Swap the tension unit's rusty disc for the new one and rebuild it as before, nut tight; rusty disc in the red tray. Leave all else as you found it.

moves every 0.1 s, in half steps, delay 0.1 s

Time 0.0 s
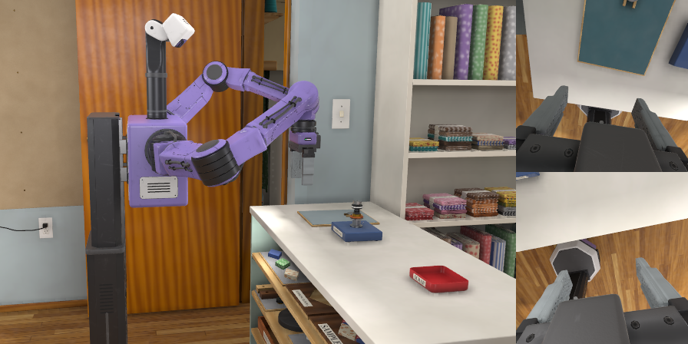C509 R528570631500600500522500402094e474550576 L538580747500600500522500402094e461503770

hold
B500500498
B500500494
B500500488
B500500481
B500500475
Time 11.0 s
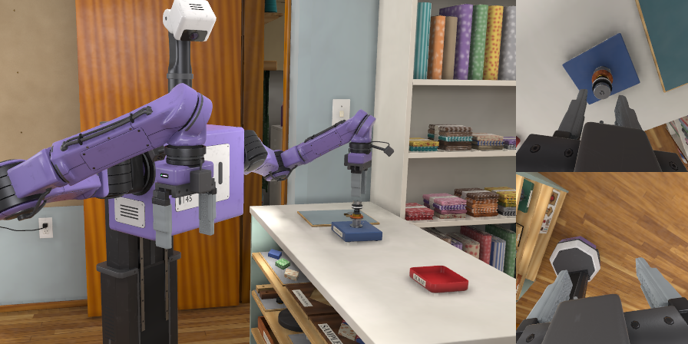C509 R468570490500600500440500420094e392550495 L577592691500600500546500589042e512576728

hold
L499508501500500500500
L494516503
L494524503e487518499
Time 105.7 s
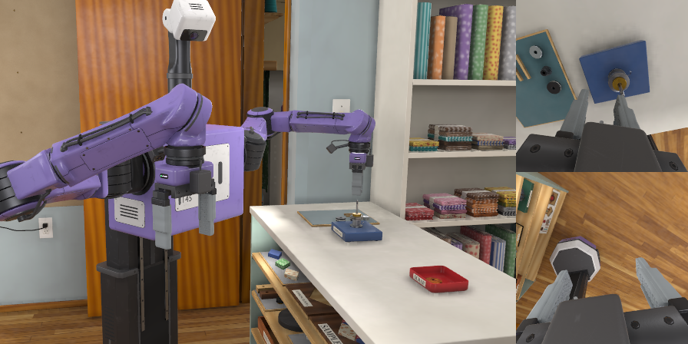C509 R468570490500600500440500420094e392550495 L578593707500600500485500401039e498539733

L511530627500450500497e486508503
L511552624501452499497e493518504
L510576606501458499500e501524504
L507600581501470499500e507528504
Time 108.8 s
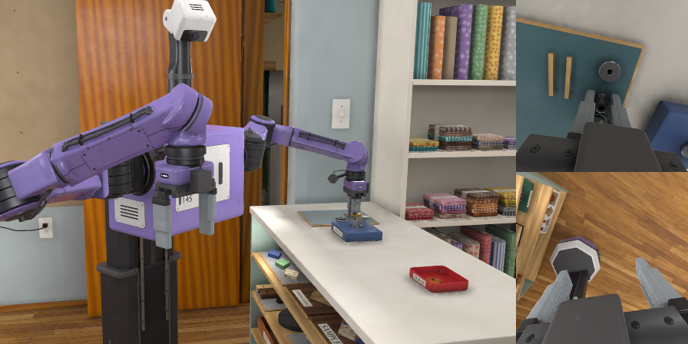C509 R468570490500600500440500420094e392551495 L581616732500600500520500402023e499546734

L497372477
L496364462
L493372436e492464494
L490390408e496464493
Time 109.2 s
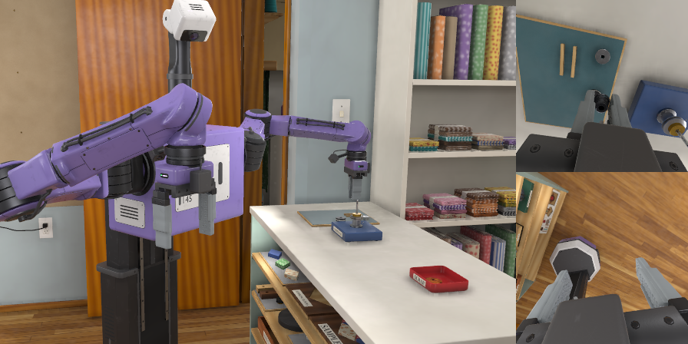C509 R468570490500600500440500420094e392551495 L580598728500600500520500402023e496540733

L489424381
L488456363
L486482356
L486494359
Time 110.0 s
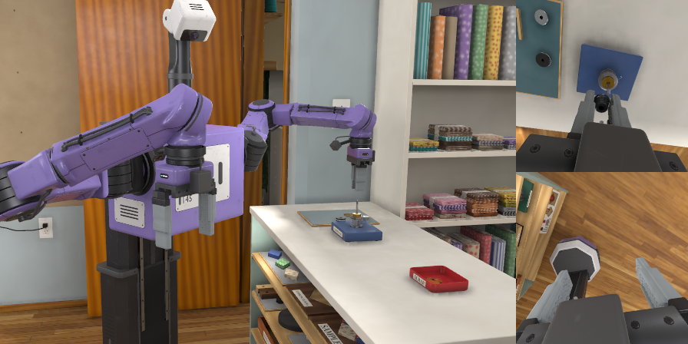C509 R468570490500600500440500420094e392551495 L577588693500600500520500402023e502533730

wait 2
L499500499
hold
L499508499
L500524500
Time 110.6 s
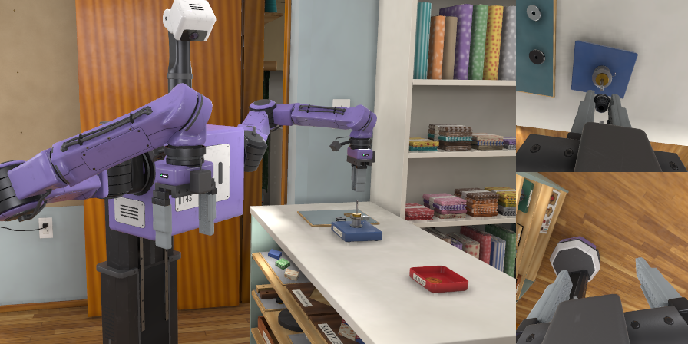C509 R468570490500600500440500420094e392551495 L576589691500600500520500402023e502533730

L500536500
L500542500
L500538500
L500532500
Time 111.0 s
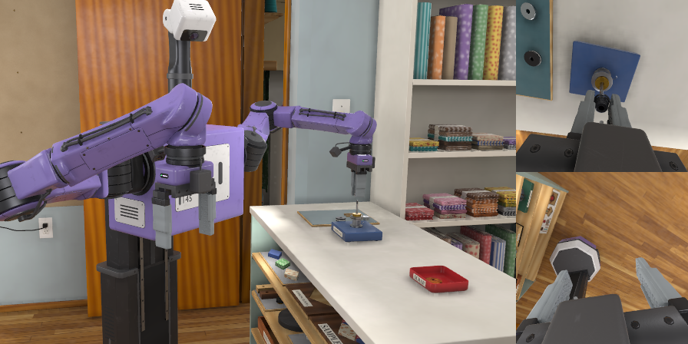C509 R468570490500600500440500420094e392551495 L576595691499600500520500402023e503535731

L500526500501508499500
L500524500501524499500
L500524500499538499500
L500524500500546500500
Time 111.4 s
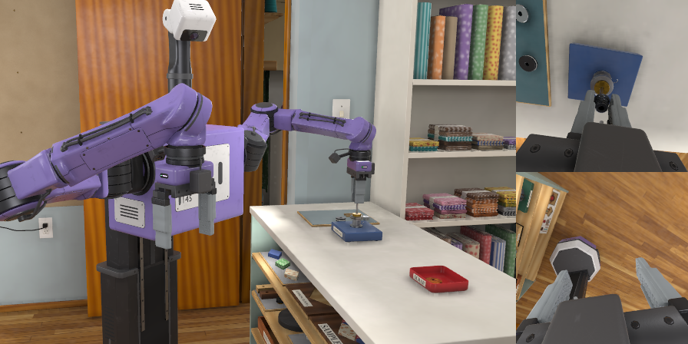C509 R468570490500600500440500420094e392551495 L576599691500600500511500401023e503537731

L500528500500550500500
L500534500500552500500
L500536500500552500500
L500534500500552500500
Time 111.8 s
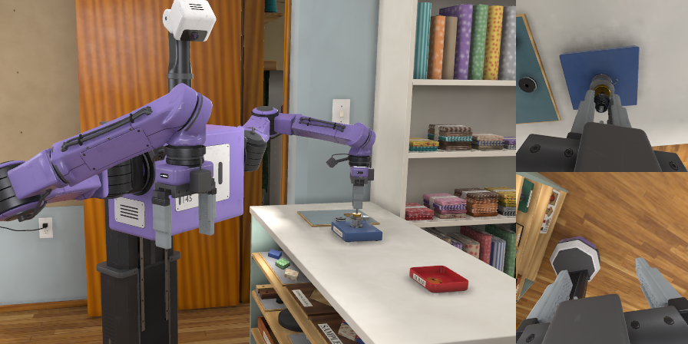C509 R468570490500600500440500420094e392551495 L576604691500600500483500401023e504540732

L500524500500542500500
L499514501
L500506500500512500500
hold
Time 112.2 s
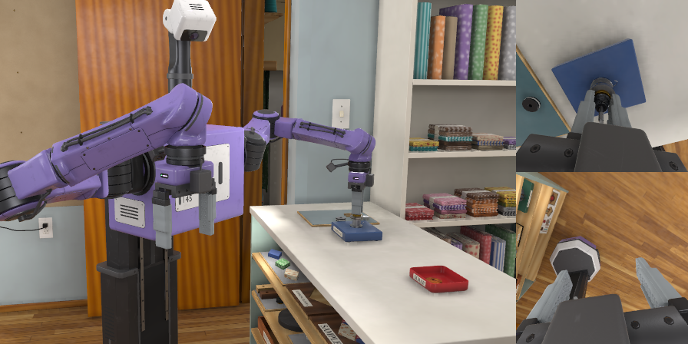C509 R468570490500600500440500420094e392551495 L576607691500600500465500406023e504542732

hold
hold
L500500500500500500513
hold
hold
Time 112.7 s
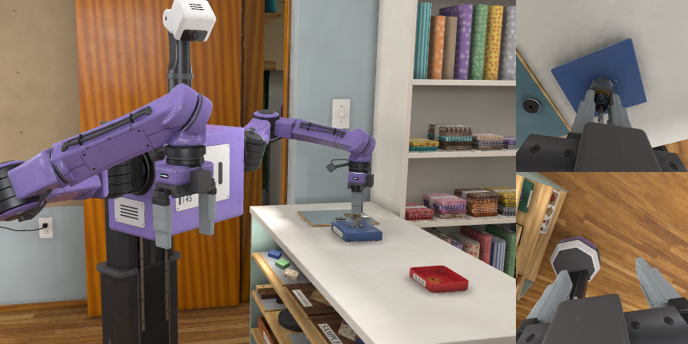C509 R468570490500600500440500420094e392551495 L577607691500600500465500406036e504542732

hold
L500496500
L500482500
L499464501
L499436504
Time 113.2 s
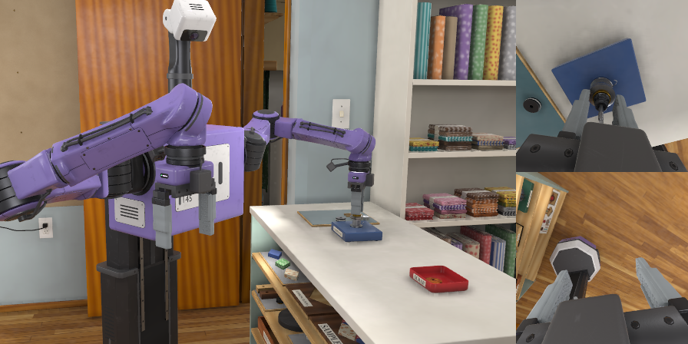C509 R468570490500600500440500420094e392551495 L577605691500600500465500406036e504541732

L497416511500496500503
L491424542500484500500
L487446575500468500503
L483476605500458500500
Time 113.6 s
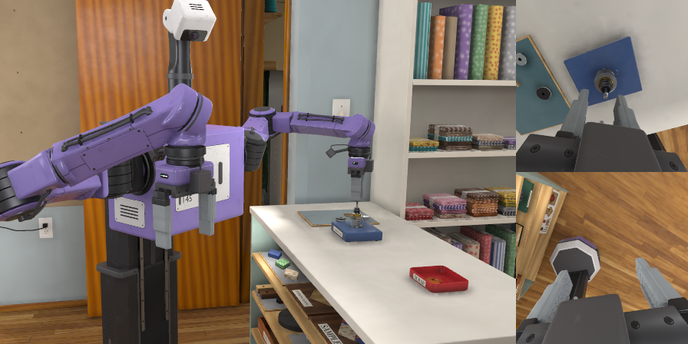C509 R468570490500600500440500420094e392551495 L575593698500600500474500403042e500539732

L480498619500452500503e439496504
L478512623500450500500
L478524623500450500500
L478548617500452500500
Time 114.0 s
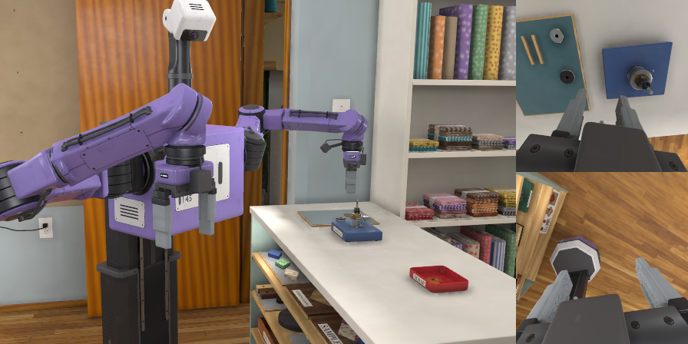C509 R468570490500600500440500420094e392551495 L572595717500600500501500400045e491538733

L480572607500456500500
L484598581501468501500
L490610555501478501503
L496602527e503532506
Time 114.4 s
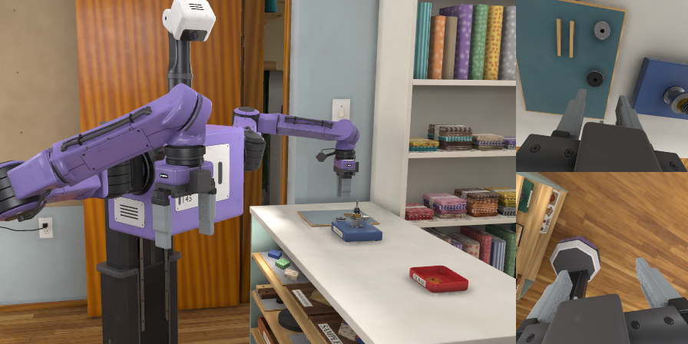C509 R468570490500600500440500420094e392551495 L570607729500600499518499402048e487541733

L497580511e504528504
L499548501e503520503
L500522500501500499500
hold
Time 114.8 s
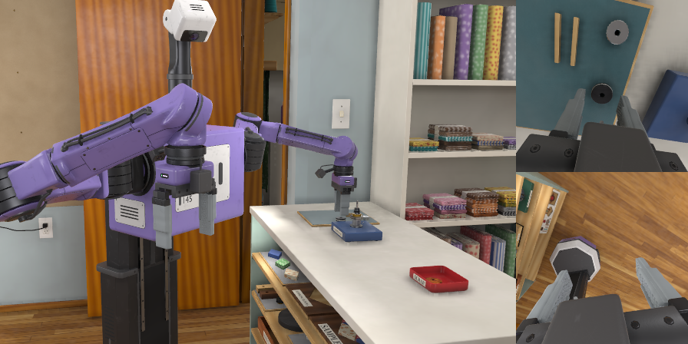C509 R468570490500600500440500420094e392551495 L570617731500600500520500402048e488545734

L500502500
hold
hold
L499510499
L499520499
